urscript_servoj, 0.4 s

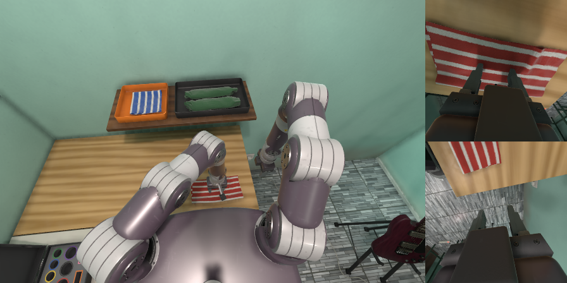R joints 16 45 32 101 96 0 159, 377 -281 913, 4 -1 -100, 100 0 4, 50. L joints -41 85 7 82 -1 7 43, 347 -61 777, -1 1 -100, 1 -100 -1, 57. Torso joints 867. Base. Head -6 56. Camera 14 -9 1731, 55 -6 -83, -10 -99 0
servoj([0.2794, 0.7779, 0.5586, 1.7649, 1.6676, -0.0004, 2.7686]) # right
rq_move(119) # right
servoj([-0.7182, 1.4805, 0.1185, 1.4282, -0.0194, 0.1221, 0.7496]) # left
rq_move(100) # left
set_torso([0.867])
set_base([0.000, 0.000, 0.0000])
set_head([-0.1008, 0.9778])

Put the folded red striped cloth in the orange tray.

servoj([0.2795, 0.7826, 0.5516, 1.7678, 1.6675, -0.0004, 2.7685]) # right
servoj([-0.7169, 1.4967, 0.1159, 1.4106, -0.0131, 0.1266, 0.7414]) # left
rq_move(108) # left
set_base([0.000, 0.000, -0.0006])
set_head([-0.0988, 0.9779])
